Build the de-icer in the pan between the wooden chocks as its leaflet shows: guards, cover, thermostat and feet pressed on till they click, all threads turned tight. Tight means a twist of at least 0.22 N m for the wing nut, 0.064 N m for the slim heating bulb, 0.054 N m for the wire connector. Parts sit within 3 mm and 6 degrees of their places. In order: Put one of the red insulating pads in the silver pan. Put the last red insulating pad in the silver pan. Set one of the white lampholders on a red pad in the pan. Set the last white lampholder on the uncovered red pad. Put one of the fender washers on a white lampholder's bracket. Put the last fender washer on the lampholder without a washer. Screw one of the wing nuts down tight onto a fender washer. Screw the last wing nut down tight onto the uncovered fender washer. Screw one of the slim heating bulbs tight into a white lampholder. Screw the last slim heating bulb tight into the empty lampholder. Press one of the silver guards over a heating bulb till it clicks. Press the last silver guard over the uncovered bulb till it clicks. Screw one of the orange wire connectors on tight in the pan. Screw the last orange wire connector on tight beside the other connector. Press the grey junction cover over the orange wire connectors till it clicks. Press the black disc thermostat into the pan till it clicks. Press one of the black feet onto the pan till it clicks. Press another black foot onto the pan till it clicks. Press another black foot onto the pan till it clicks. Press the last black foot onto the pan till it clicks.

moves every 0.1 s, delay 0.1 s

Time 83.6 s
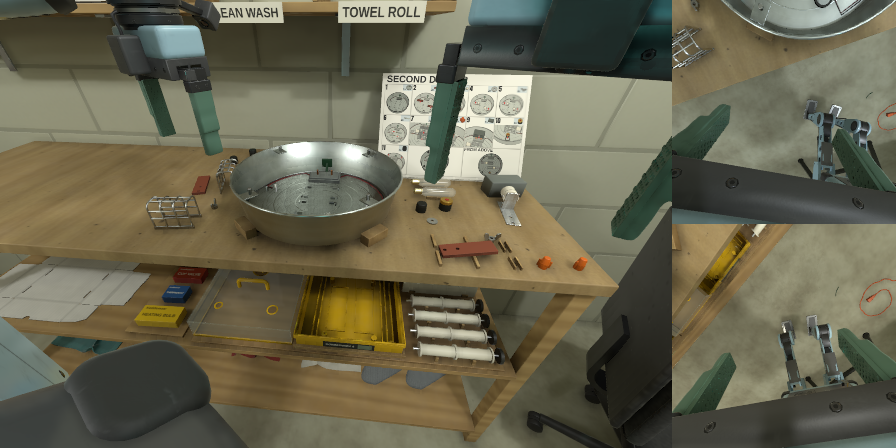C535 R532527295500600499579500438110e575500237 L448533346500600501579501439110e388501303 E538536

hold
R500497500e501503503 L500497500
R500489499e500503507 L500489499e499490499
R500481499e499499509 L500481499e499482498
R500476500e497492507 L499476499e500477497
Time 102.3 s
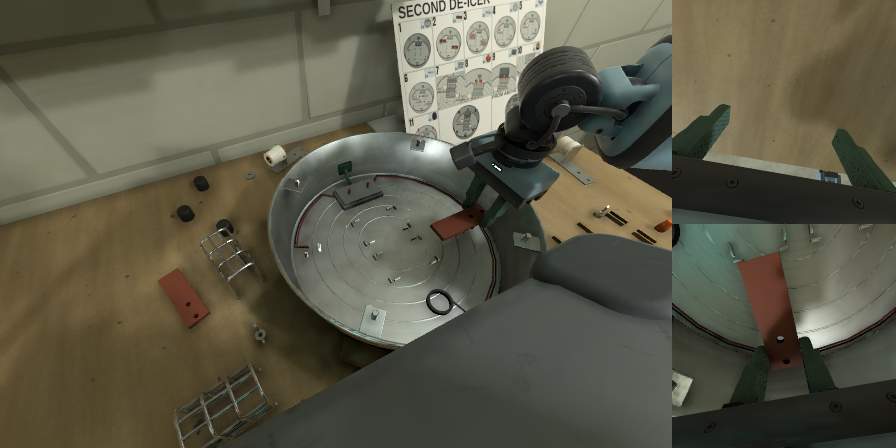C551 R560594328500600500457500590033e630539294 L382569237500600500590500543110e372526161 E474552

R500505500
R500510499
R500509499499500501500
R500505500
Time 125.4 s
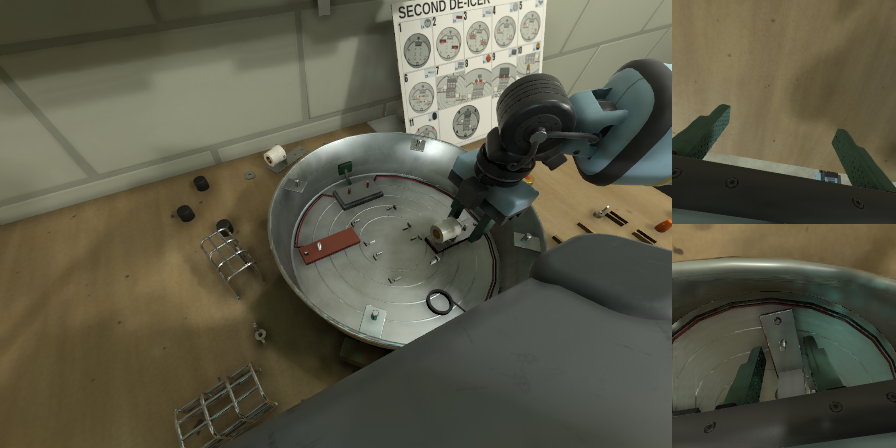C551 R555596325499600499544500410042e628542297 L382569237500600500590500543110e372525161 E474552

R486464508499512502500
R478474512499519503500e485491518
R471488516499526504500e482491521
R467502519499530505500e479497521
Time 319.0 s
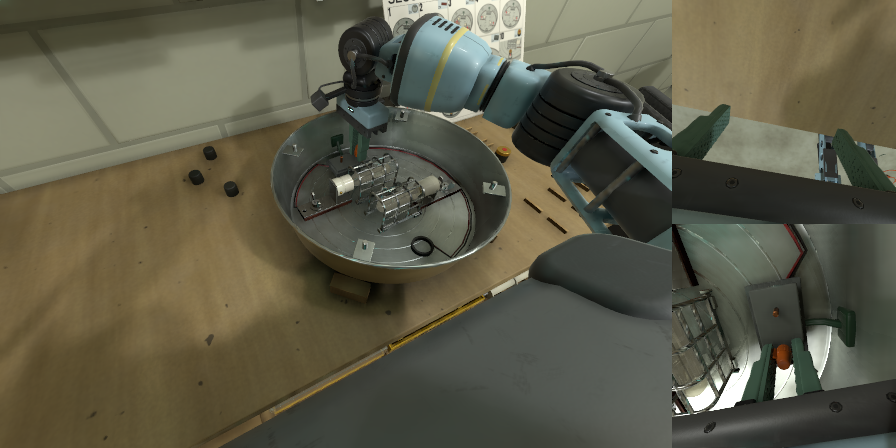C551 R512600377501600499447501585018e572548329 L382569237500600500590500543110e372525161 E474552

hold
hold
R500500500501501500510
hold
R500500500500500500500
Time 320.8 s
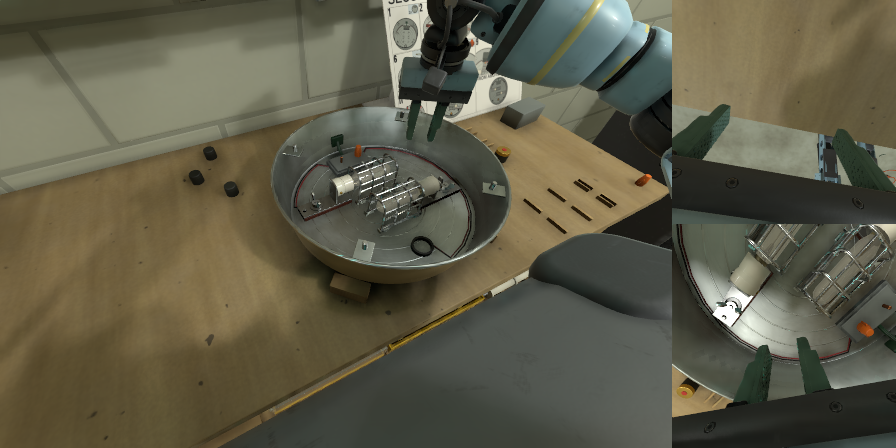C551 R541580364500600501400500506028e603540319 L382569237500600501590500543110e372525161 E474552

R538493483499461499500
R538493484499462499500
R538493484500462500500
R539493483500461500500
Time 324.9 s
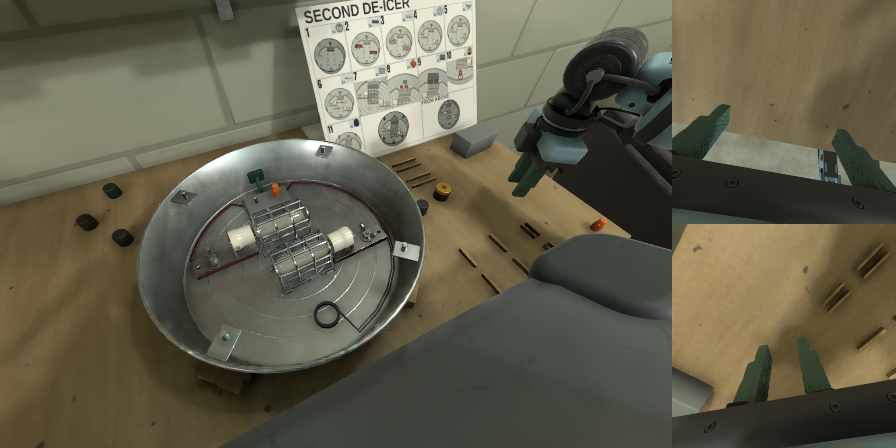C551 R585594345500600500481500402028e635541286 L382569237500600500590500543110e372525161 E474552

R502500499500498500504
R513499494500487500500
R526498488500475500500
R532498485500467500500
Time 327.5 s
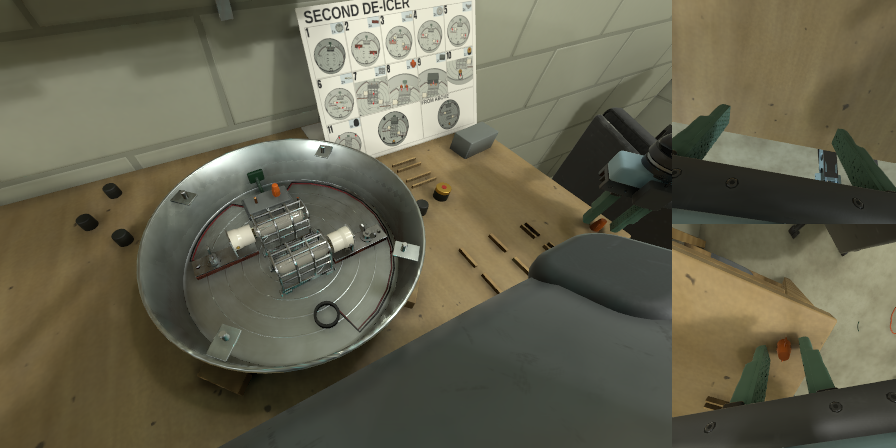C551 R621603329500600500588500452032e644536256 L382569237500600501590500543110e372525161 E474552

R500503500
R500502500500500500468
hold
hold
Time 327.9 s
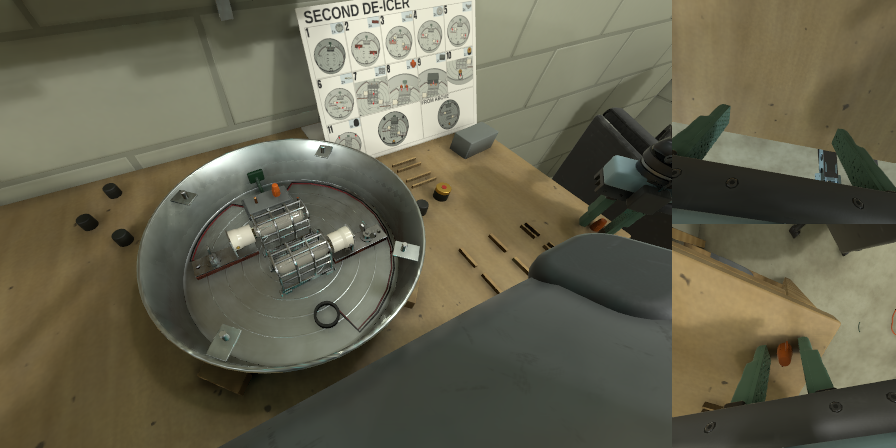C551 R621604329500600500588500452024e644536257 L382569237500600500590500543110e372525161 E474552

hold
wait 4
R500500499
hold
hold
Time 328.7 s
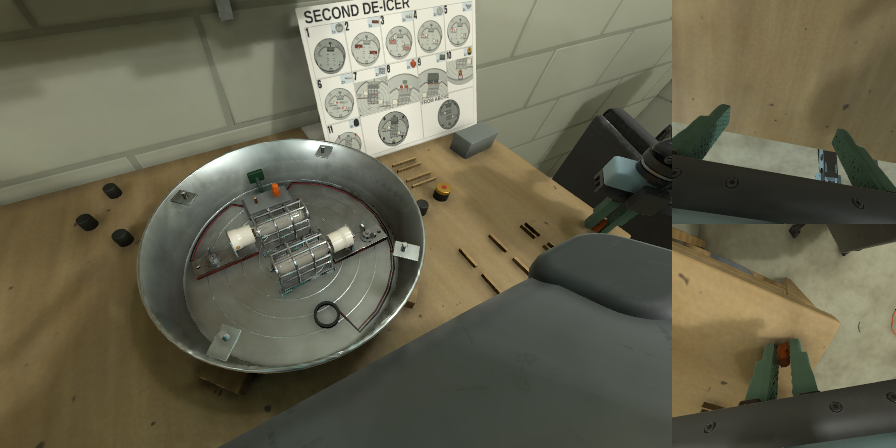C551 R621604329500600500588500452014e644536256 L382569237500600500590500543110e372525161 E474552

R501500500
hold
R498498500
R485488501500499500500
R470478502500496500500
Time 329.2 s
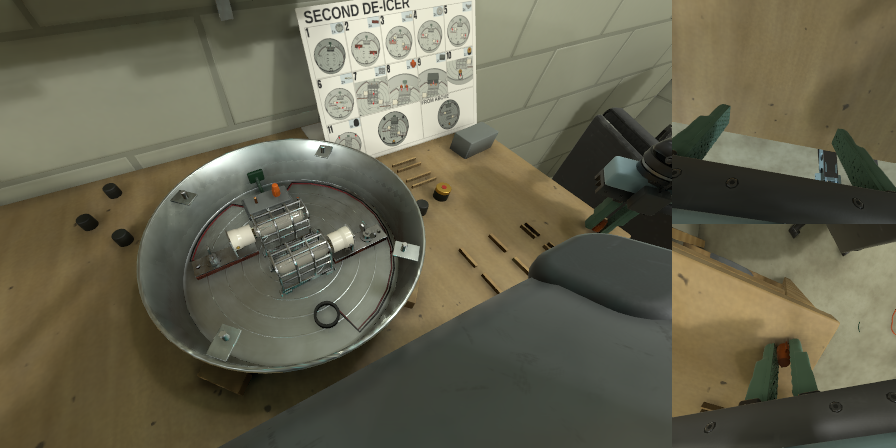C551 R621604329500600500588500452014e644535256 L382569237500600500590500543110e372525161 E474552

R455477503500492500500e497506520
R445482504500489500500
R441484505500488500500
R441484504499487500500
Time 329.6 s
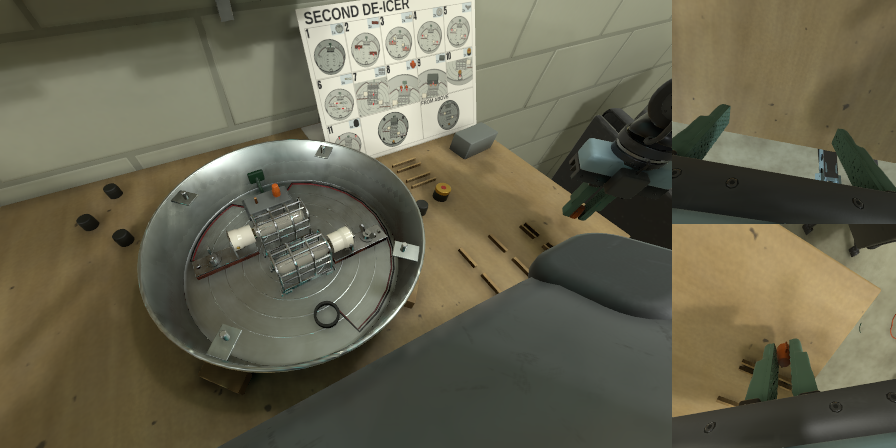C551 R602595330500600501592500462014e643537264 L382570237500600500590500543110e372525161 E474552

R441484504499486501500
R441484505500487501500
R441484505500487500500
R441484504500487500500
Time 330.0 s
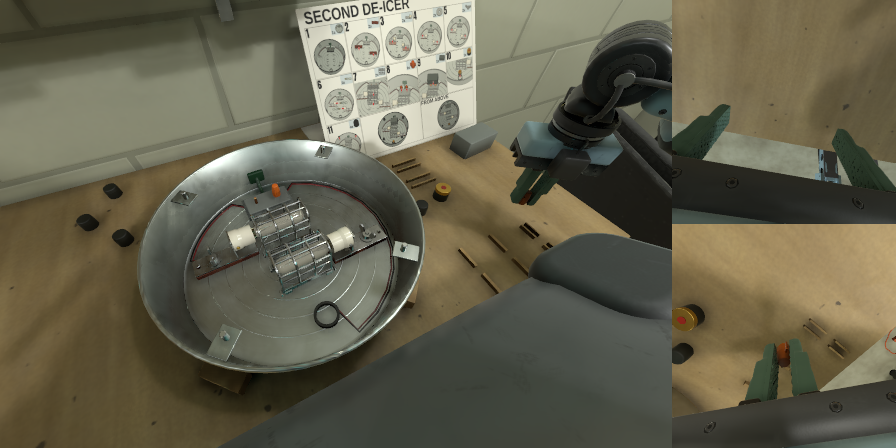C551 R576588332500600500598500481014e636540284 L382570237500600500590500543110e372525161 E474552

R441484504500487501500
R441484504500486501500e457500547
R441485504500486500500
R441486505500487500500
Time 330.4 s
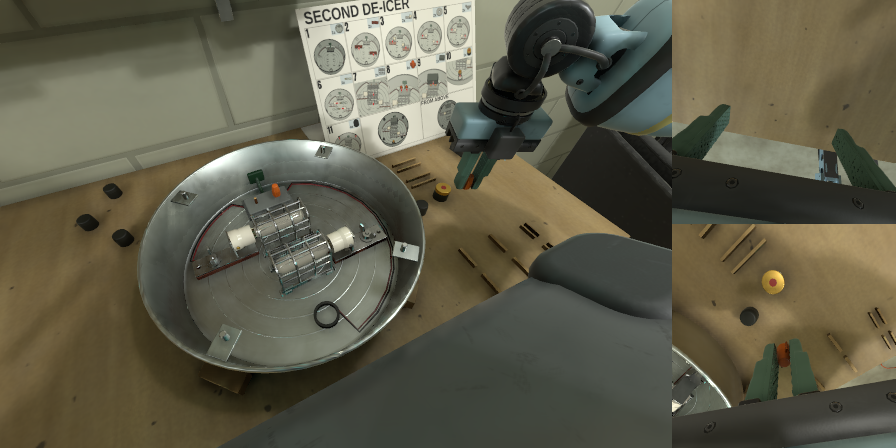C551 R550581334500600500600500502014e620542306 L382570237500600500590500543110e372525161 E474552

R439491505500487500500
R439497504500486500500e445498530
R439503504500486501500e445498524
R439507505501487501500e449493518
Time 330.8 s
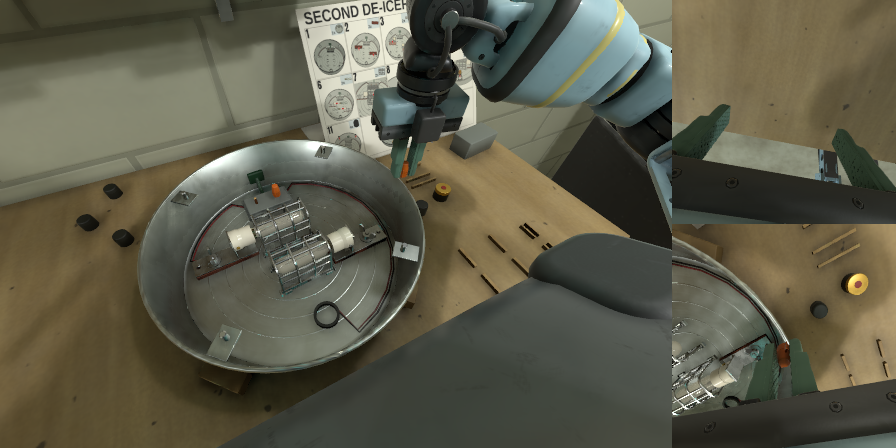C551 R523577336501600499597499523014e596542323 L382570237500600500590500543110e372525161 E474552

R440510505501487501500e446493514
R440511505500486501500e444497510
R440512505500486501500
R440513505501486501500
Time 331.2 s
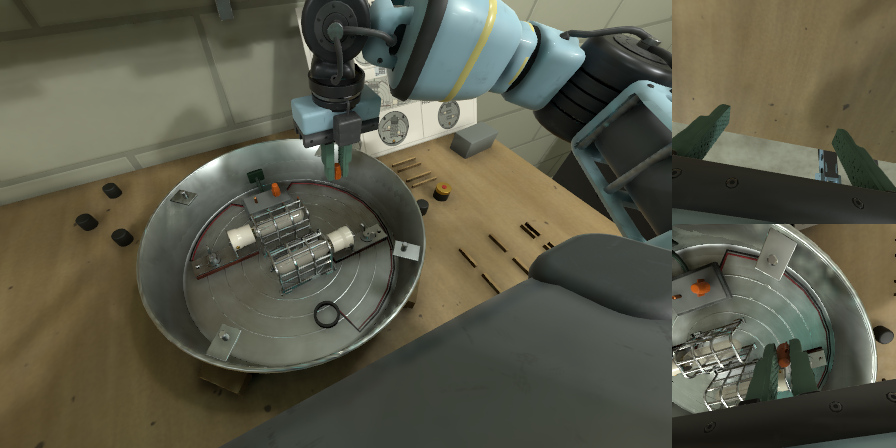C551 R496581338501600499590500543014e571539329 L382569237500600500590500543110e372525161 E474552

R442517504501487500500
R445521505501489500500
R455524504500492501500
R467523503500495501500
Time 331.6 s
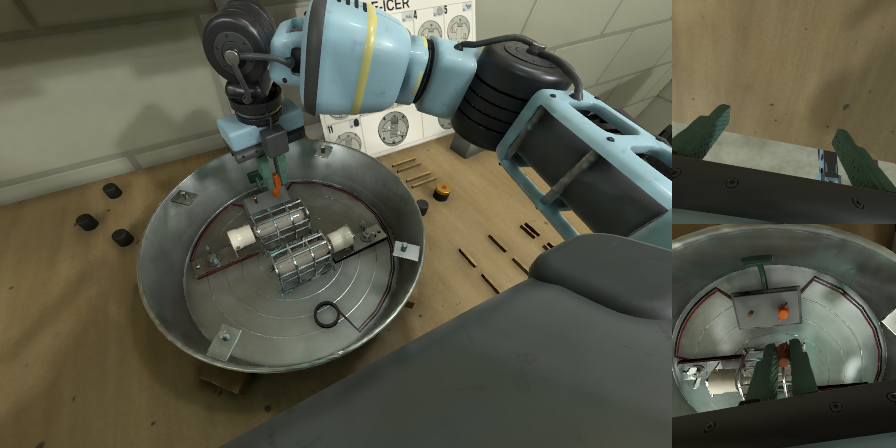C551 R470588340501600500580499559014e545542329 L382569237500600500590500543110e372525161 E474552

R483514503
hold
hold
hold
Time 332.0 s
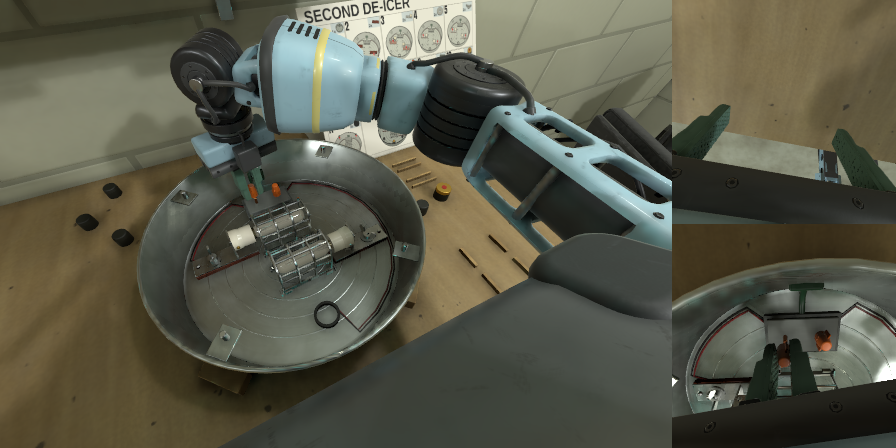C551 R461594341500600500578500563014e536544326 L382569237500600500590500543110e372525161 E474552

hold
hold
R500502502
R499503503
R499503502
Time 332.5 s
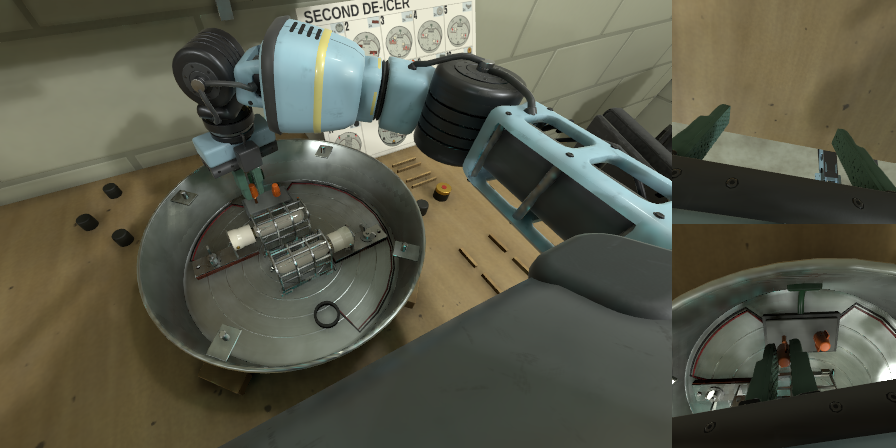C551 R461594342500600500578500563014e537544326 L382569237500600500590500543110e372525161 E474552

R499503501
R500503500
R500503500
R500505500
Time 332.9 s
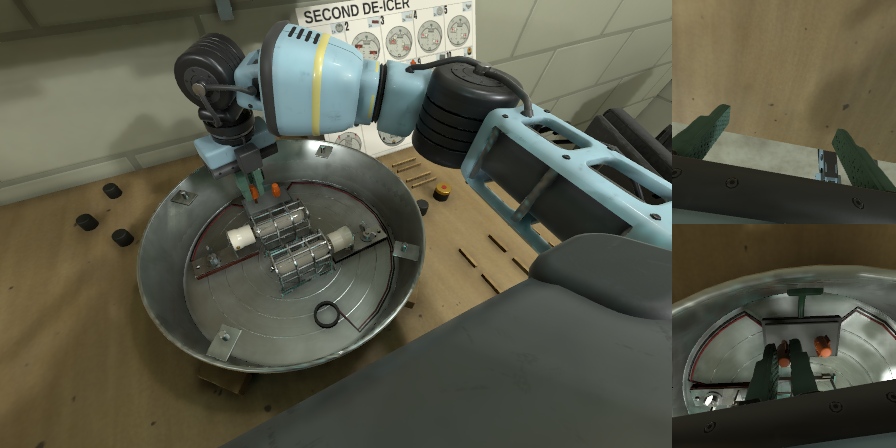C551 R461596342500600500578500563014e536545326 L382569237500600500590500543110e372525161 E474552

R500506500
R500505500
R500504500
hold
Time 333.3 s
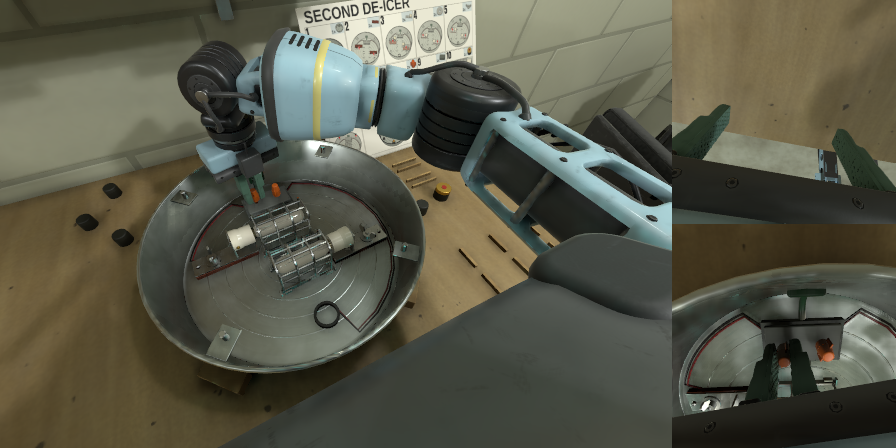C551 R461598342500600500578500563014e536546326 L382569237500600500590500543110e372525161 E474552

hold
R500500500500525500500
R500500500500549501500
R500500500500556501500
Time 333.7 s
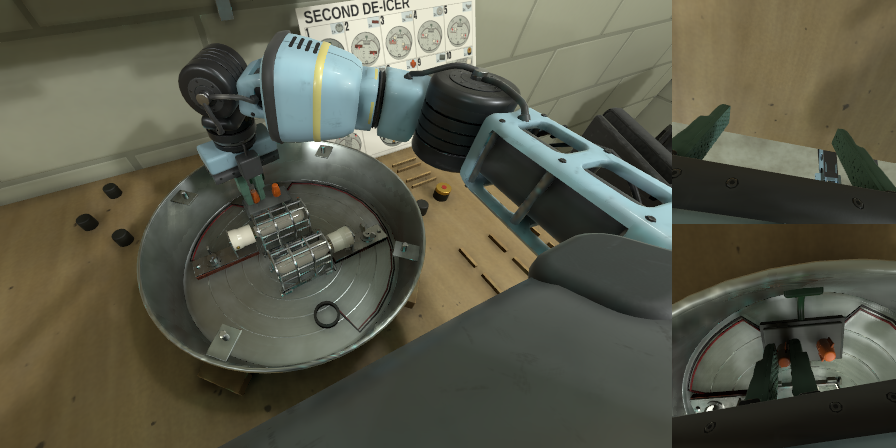C551 R461598342500600500587500550014e536546326 L382569237500600500590500543110e372525161 E474552

R500500500499557501500
R499500500499558501500
R499500500500558501500
R499500500500557501500
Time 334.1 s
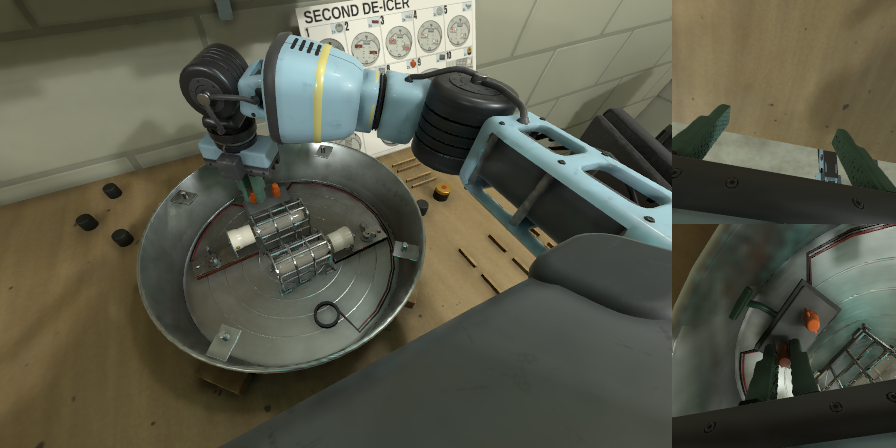C551 R461598342500600500594500466014e536548326 L382569237500600500590500543110e372525161 E474552

R499500500500557501500
R499500501500558501500
R499500501500558501500
R499500501500558501500
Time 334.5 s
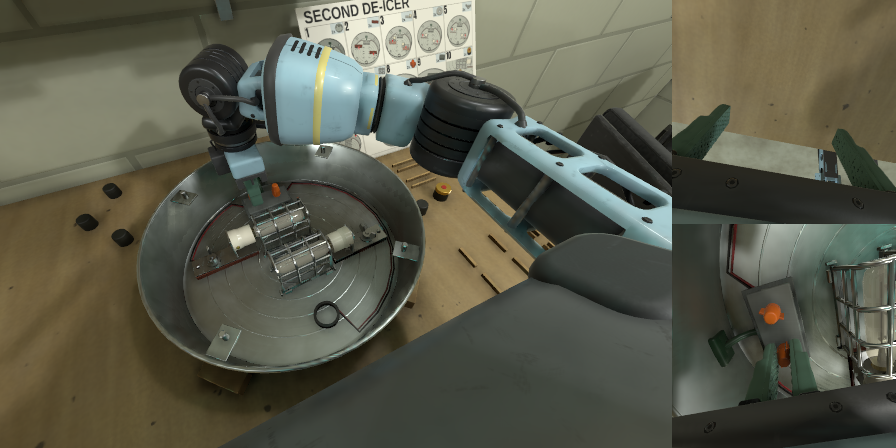C551 R461598342501600500534500406014e536549326 L382569237500600500590500543110e372525161 E474552

R499500501500557501500
R499500502500557501500
R499500502500557501500
R499500502501558500500
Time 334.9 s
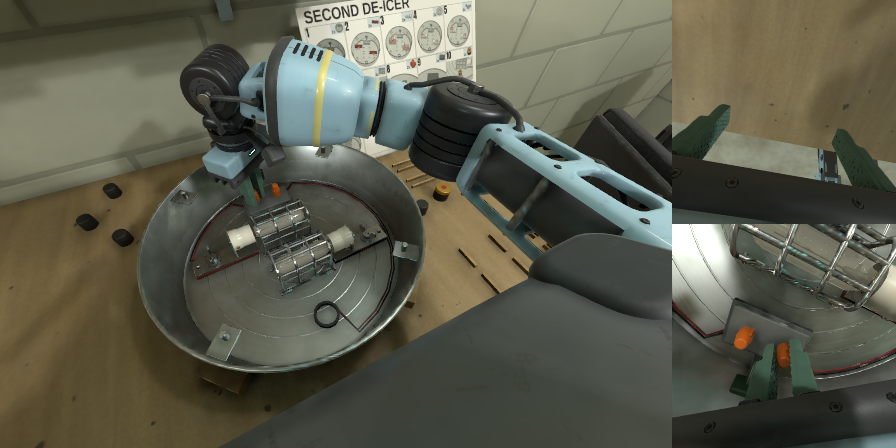C551 R461598342500600499449499414014e536550326 L382569237500600501590500543110e372525161 E474552

R499500502501558500500
R499500502500558501500
R500500502500558501500
R500500502500557501500
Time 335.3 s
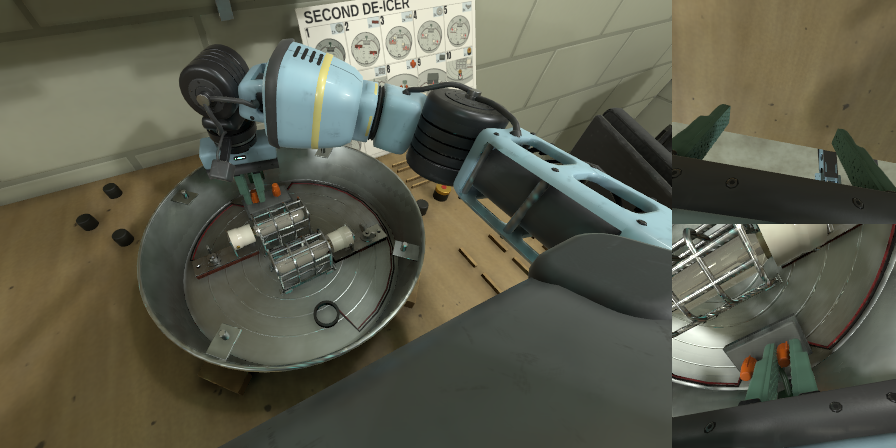C551 R461598342500600500401500485014e536552326 L382569237500600501590500543110e372525161 E474552

R500500502500557500500
R500500502500558500500e500502499
R500500501500558501500
R501500501500557501500
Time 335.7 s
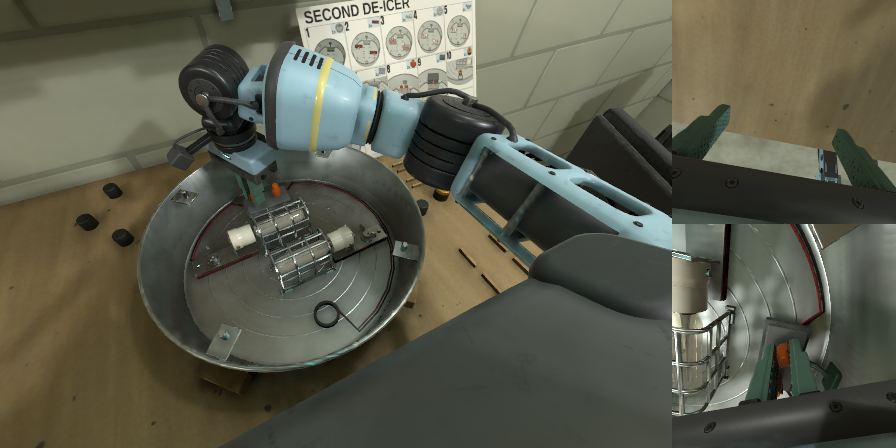C551 R461599342500600500425500567014e535554325 L382570237500600501590500543110e372525161 E474552

R501500501500554500500
R501500501500533500500
R501500501500511500500
hold
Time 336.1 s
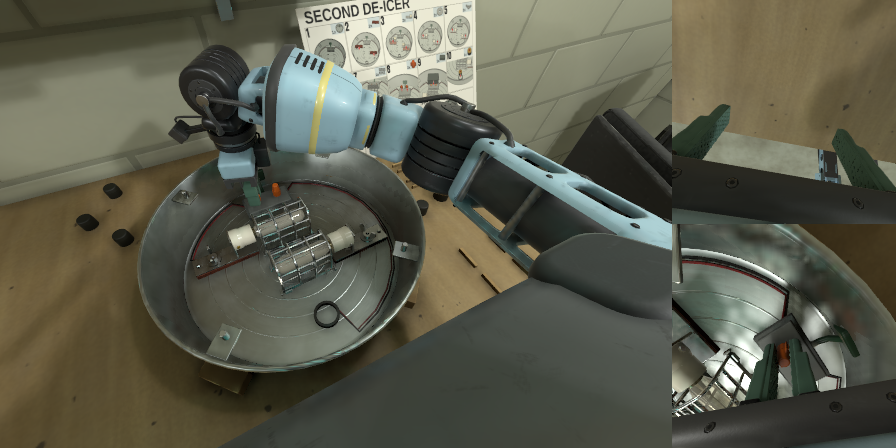C551 R461599342500600500489500599014e535556325 L382570237500600500590500543110e372525161 E474552

hold
R501500501500500500514
hold
hold
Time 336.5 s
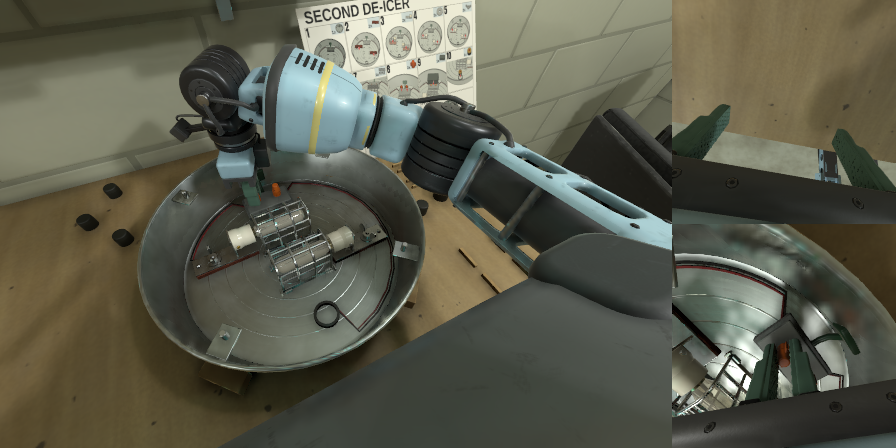C551 R461599342500600500490500599014e535556325 L382570237500600500590500543110e372525161 E474552

hold
R500501499501496500500
R500503500501475500500
R500505500500453500500
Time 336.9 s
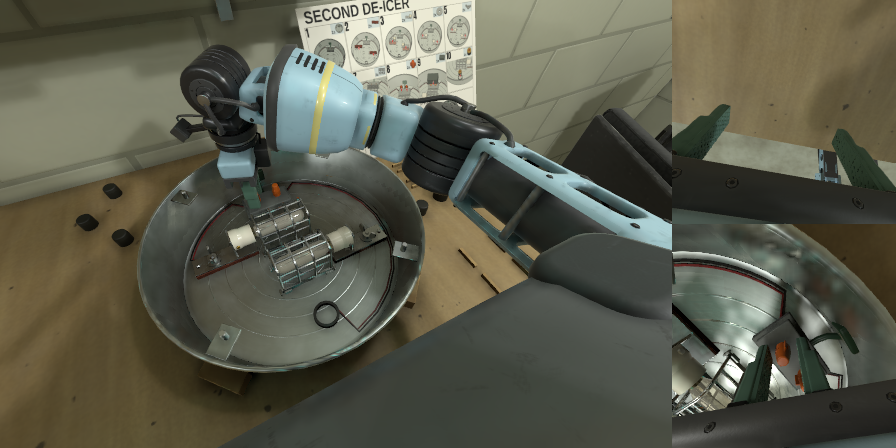C551 R461599342500600500488500599028e535556325 L382570237500600500590500543110e372525161 E474552

R500504500500445499500
R499501500500443499500
R499500500500442500500
R500500500501443500500
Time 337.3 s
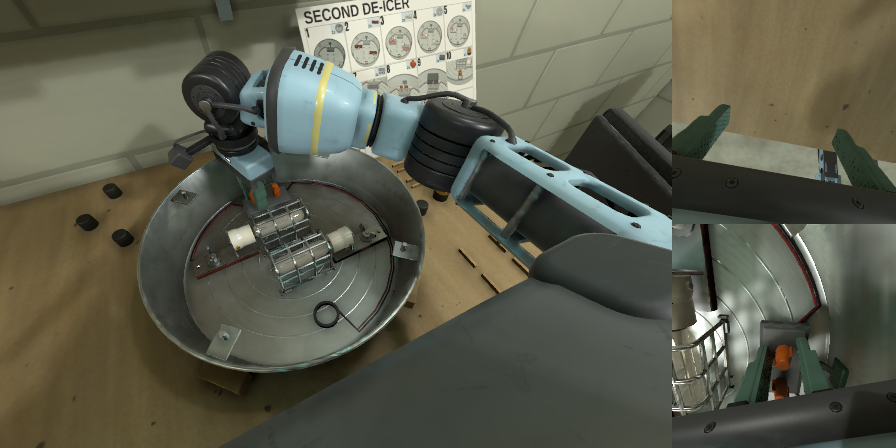C551 R461600342500600500421500561028e535554325 L382570237500600500590500543110e372525161 E474552

R500500500501443500500
R500499500500442500500
R500500500500442499500
R500500500501443500500
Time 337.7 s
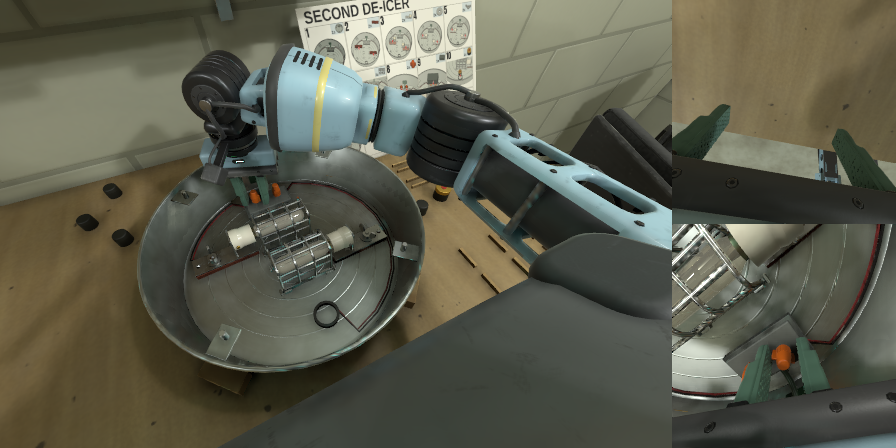C551 R461600342500600500402500478028e536552326 L382570237500600500590500543110e372525161 E474552

R500500499500443500500
R500500500500443499500
R499500500500443500500
R500500500500442500500
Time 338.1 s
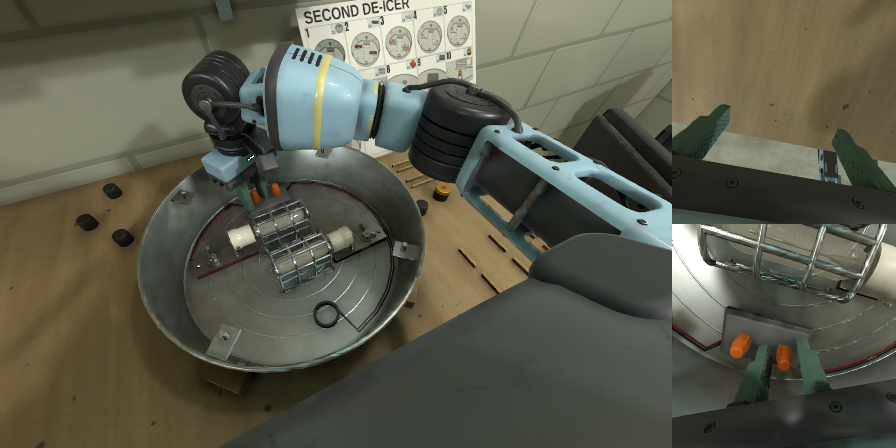C551 R461600342500600500454500411028e536550326 L382570237500600500590500543110e372525161 E474552

R501500500501442500500
R500500500501443500500
R500500500500443500500
R500500500500442499500
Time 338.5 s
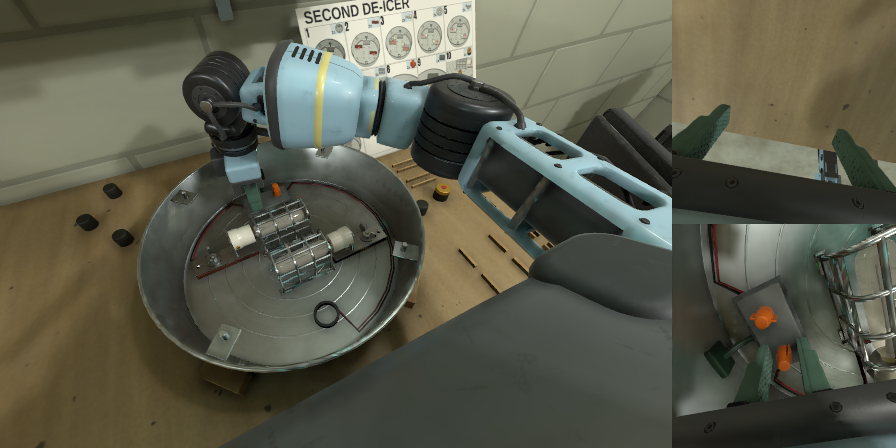C551 R461600342500600501540501408028e536549326 L382570237500600500590500543110e372525161 E474552

R500500500500442499500
R500500500500443500500
R500500500501443500500
R500500500501442500500
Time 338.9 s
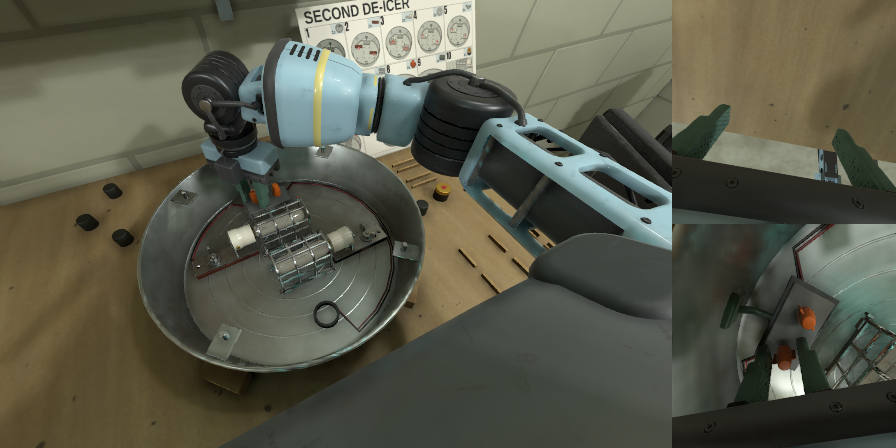C551 R461600342500600500596500472028e536548326 L382570237500600500590500543110e372525161 E474552

R500499500500442499500
R500500500500443499500
R499500500500443500500
R500500500500447500500
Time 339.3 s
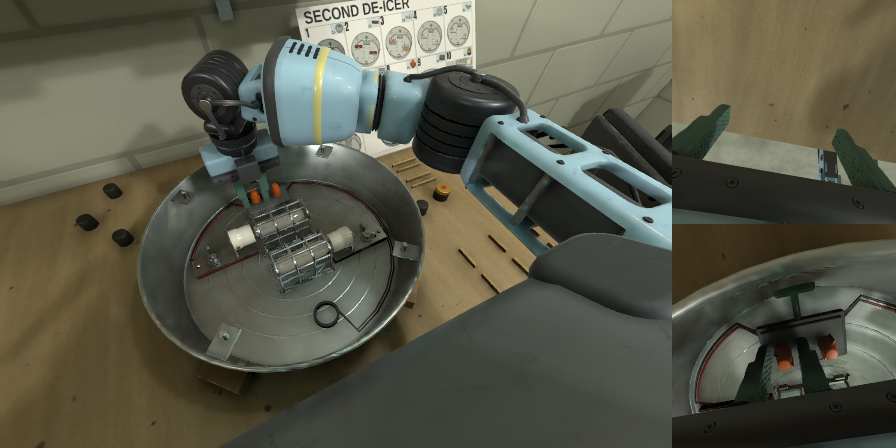C551 R461600342500600500582500557028e536547326 L382570237500600500590500543110e372525161 E474552

R500500500501467500500
R500500500500489500472
hold
hold
